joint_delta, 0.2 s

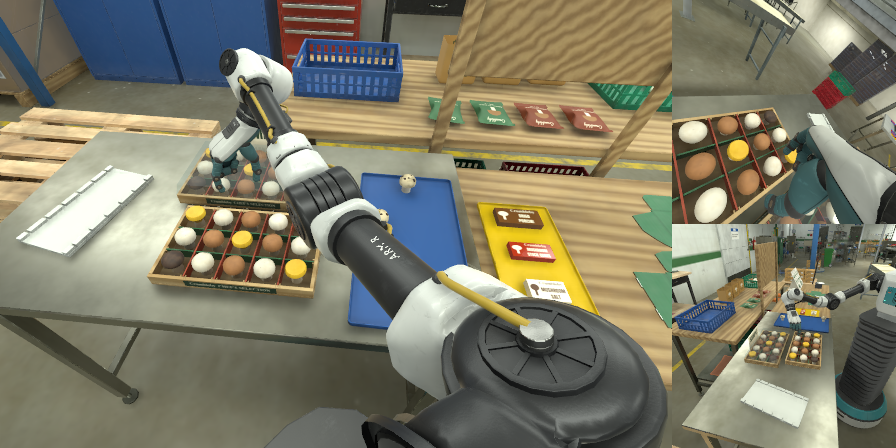R joints 65 17 48 47 -107 -75, 614 -290 1002, 0 0 -100, 23 97 0, 41, tips 15 8 125, 15 86 126, 6 43 74, -10 40 66, -21 39 59. Torso joints 369. Base. Head -43 46. Camera 64 -59 1471, 49 -47 -73, -68 -73 2

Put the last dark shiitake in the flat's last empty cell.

done
